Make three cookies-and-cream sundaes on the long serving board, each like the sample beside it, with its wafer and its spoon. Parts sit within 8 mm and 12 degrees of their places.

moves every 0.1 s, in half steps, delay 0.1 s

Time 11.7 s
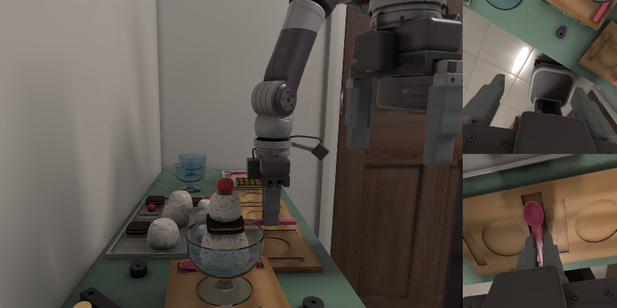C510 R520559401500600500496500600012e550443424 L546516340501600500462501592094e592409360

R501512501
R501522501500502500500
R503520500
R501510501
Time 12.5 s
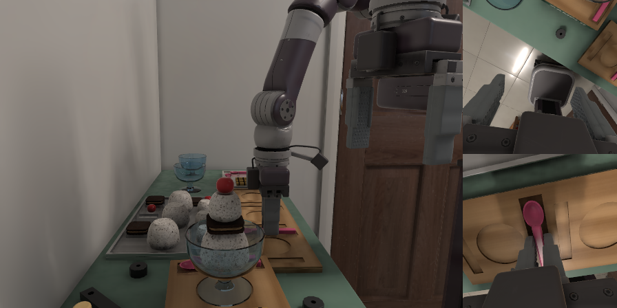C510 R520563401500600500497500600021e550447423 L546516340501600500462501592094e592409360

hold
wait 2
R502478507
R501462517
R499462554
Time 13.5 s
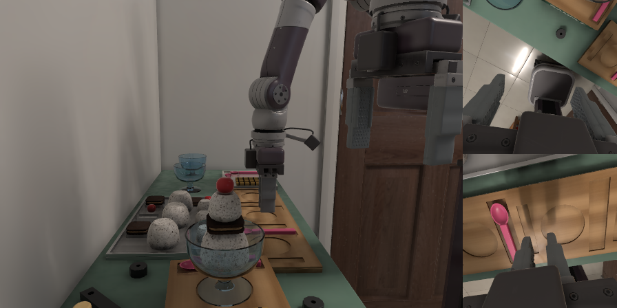C510 R519556417500600500497500600021e547437433 L546516340501600500462500592094e592409360

R495498626
R495498626
R495498626
R493498625
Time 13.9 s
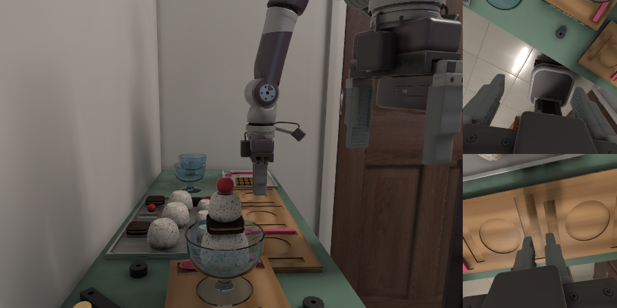C510 R518556440500600499497501600018e543434450 L546516340501600500462500592094e592409360

R493498625501498499500
R493498628
R493498628
R493498622501500501500
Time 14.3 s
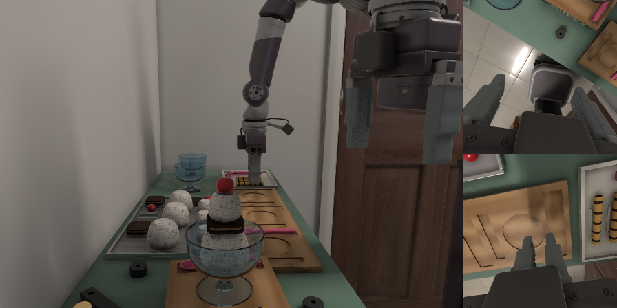C510 R516555469500600499496501600018e540433469 L546516341501600500462501592094e592409360

R494498612
R496498589
R497496562
R500498533
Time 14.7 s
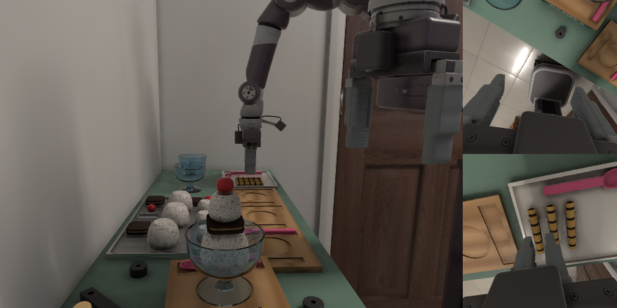C510 R515555491500600499496501600018e541434485 L546515341501600500462501592094e592409360

R500498511
hold
hold
hold
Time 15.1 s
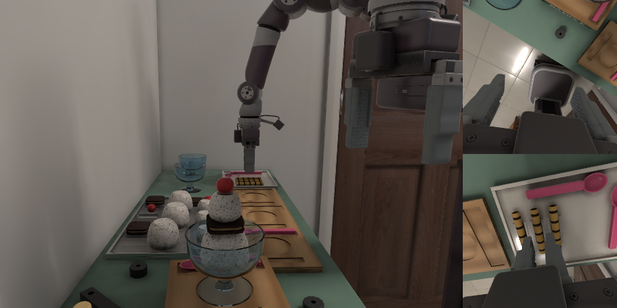C510 R515555496500600500496500600018e542434488 L546516341501600500462501592094e592409360

hold
R503498497
hold
hold
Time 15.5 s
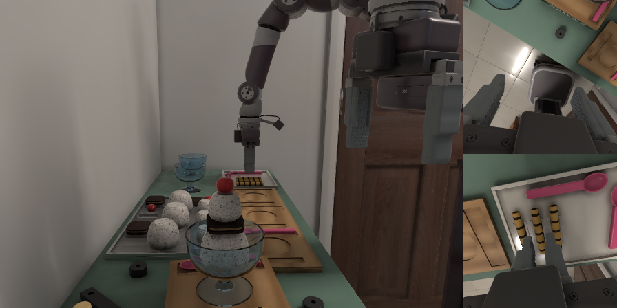C510 R515555495500600500496500600018e542434488 L546515341501600500462501592094e592409360

hold
R501512499
R499528499
R500536500
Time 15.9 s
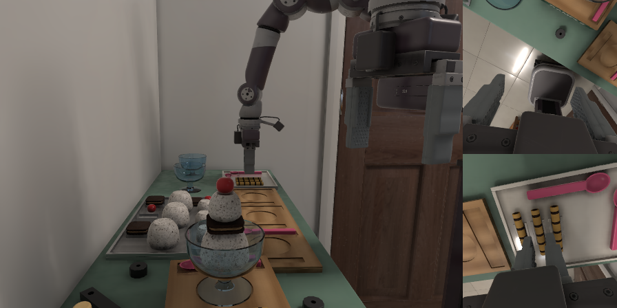C510 R515557495500600500496500600018e542435488 L546515341501600500462501592094e592409360

R501534499
R504524498
R503512500
hold
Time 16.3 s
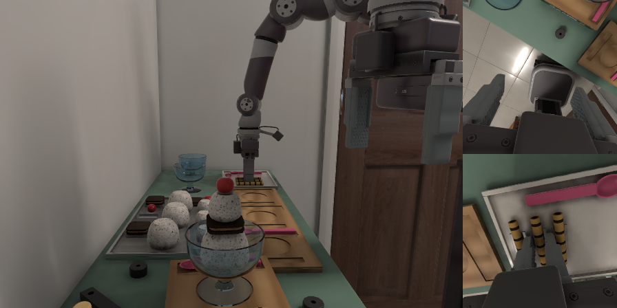C510 R514564495500600500496500600018e540442488 L546516341501600500462501592094e592409360

hold
R501498499500502500493
hold
hold
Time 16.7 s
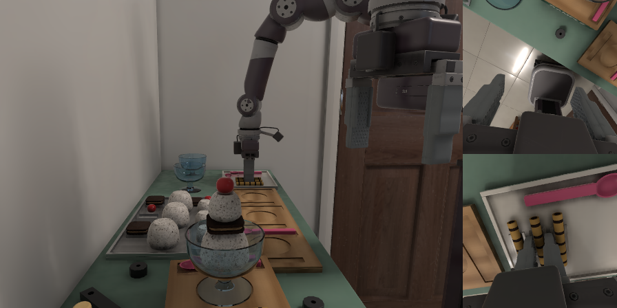C510 R514564495500600500497500600012e540442488 L546516341501600500462501592094e592409360

hold
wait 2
R503476497
R502456486
R504450449
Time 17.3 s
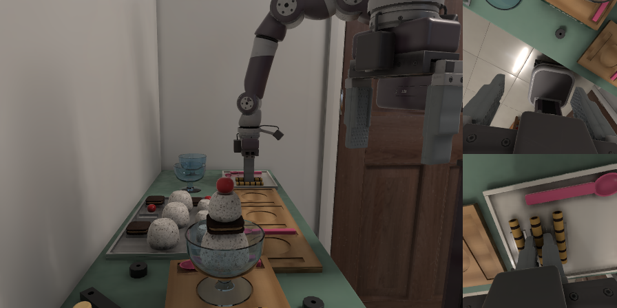C510 R514561495500600500497500600012e540441488 L546516341501600500462501592094e592409360

R508460412
R508476385
R510492375500498500500
R508500374e491498407 Le499504499
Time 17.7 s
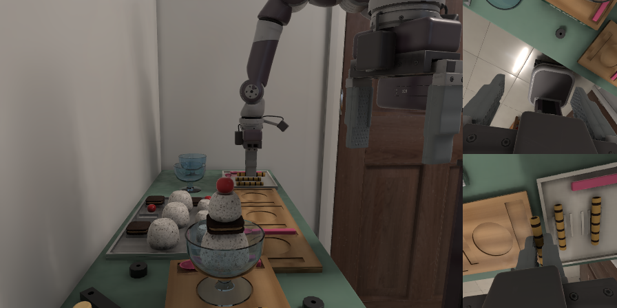C510 R515554476500600500497500600012e541433476 L546516341501600500462501592094e592409360

R509504372
R511506374
R509504372
R509504372
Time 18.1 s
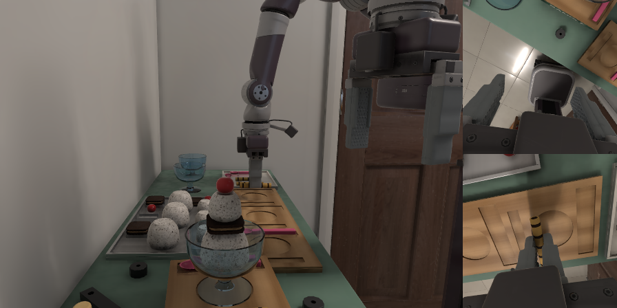C510 R516555453500600501496499600012e540433457 L546516341501600500462501592094e592409360

R509504372
R509506372
R508504371
R508504374
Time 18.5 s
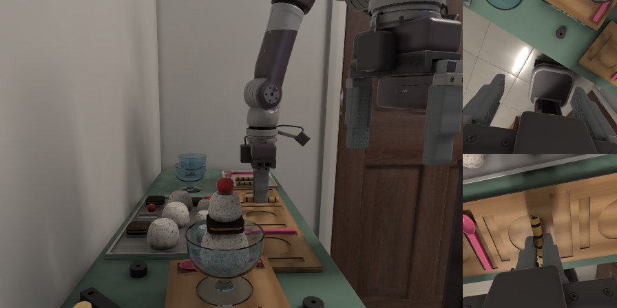C510 R517556427500600501496499600012e544436439 L546516340501600500462501592094e592409360

R507504372
R508506371
R509506372
R508504379
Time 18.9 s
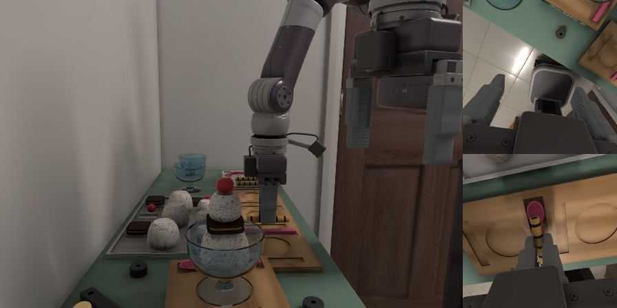C510 R518557401500600501496499600012e550443424 L546516340501600500462501592094e592409360

R507504387
R507504411499500501500
R505502439
R502500469
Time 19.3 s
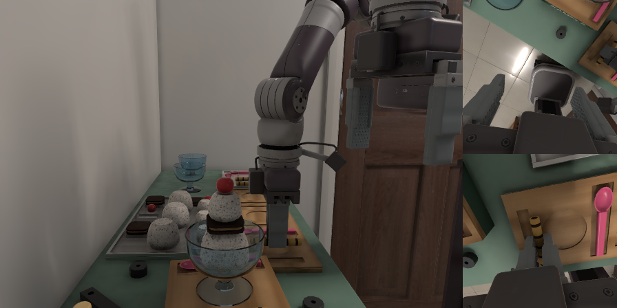C510 R519558376500600501496499600012e555453413 L546516340501600500462501592094e592409360

R501500490
hold
hold
hold
hold
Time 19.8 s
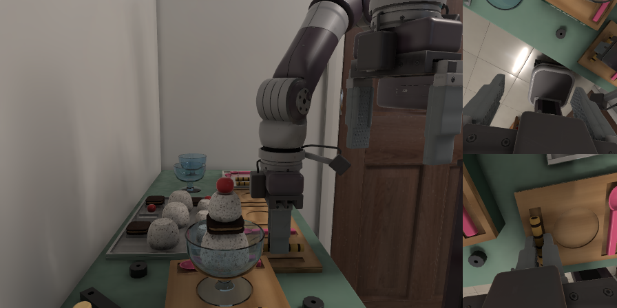C510 R520559374500600500496500600012e556456412 L546516340501600500462500592094e592409360

R500498503
R500498506
hold
R500498503
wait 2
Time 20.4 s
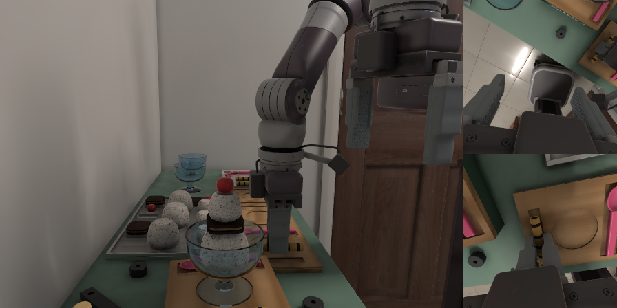C510 R519559374500600500496500600012e556456412 L546516340501600500462500592094e592409360

R501512501
R500522500
R500520500
R501510501
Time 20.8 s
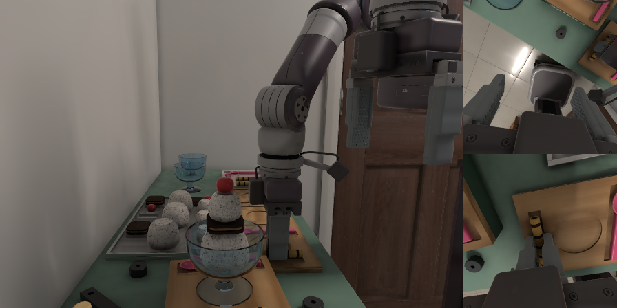C510 R519562374500600500496500600012e556459412 L546516340501600500462500592094e592409360

R501506501
R501502501500500500511
hold
hold
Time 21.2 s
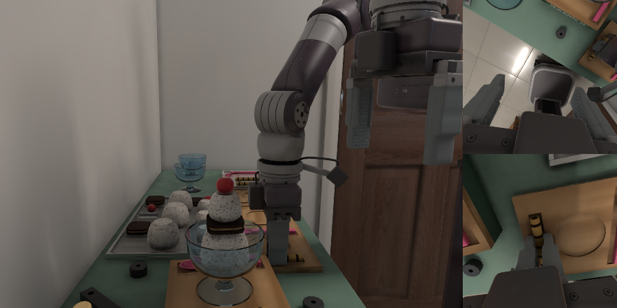C510 R519563374500600500496500600023e556461412 L546516340501600500462500592094e592409360

hold
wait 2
R502480504
R502460513
R499456545
